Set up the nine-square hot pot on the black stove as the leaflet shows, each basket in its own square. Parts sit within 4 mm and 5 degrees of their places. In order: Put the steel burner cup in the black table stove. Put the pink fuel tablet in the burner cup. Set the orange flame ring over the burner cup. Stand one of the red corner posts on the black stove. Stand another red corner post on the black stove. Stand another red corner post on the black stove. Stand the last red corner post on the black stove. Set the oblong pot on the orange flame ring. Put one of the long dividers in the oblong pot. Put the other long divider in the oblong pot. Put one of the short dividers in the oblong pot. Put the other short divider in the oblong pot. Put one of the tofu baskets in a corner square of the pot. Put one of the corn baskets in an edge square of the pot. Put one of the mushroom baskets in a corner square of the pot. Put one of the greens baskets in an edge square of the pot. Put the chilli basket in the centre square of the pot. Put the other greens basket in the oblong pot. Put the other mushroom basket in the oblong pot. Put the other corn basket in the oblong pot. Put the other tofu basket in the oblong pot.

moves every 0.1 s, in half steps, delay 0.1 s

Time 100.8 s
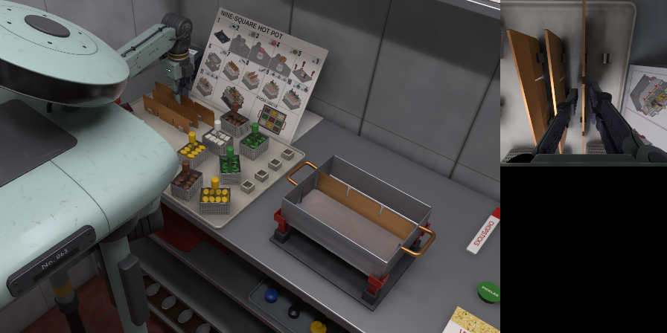C542 R451723581500600500562500578017e409673502

hold
hold
hold
hold
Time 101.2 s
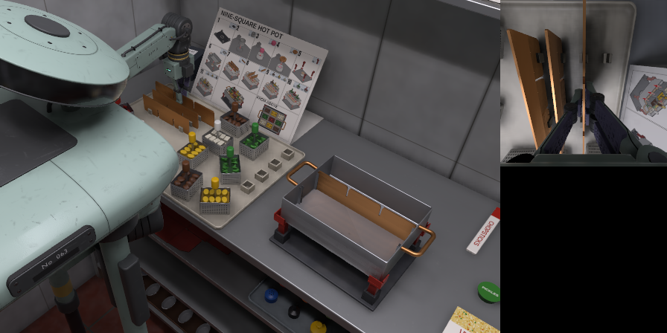C542 R451723581500600500562500578003e409673502

R500496500
R500472500
R500440500
R501402498e520450497
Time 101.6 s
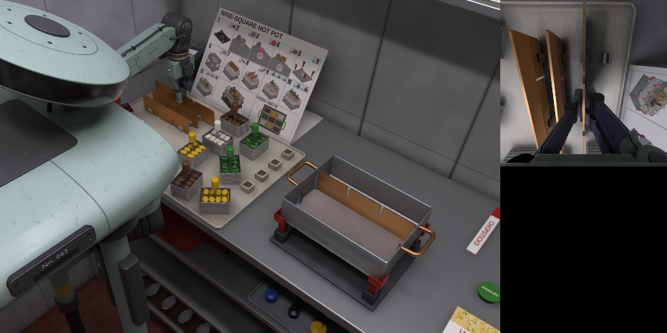C542 R451721581500600500562500578003e409673502

R506380492e526436495
R523376470e519438492
R542394444e502446484
R560426420e484460478
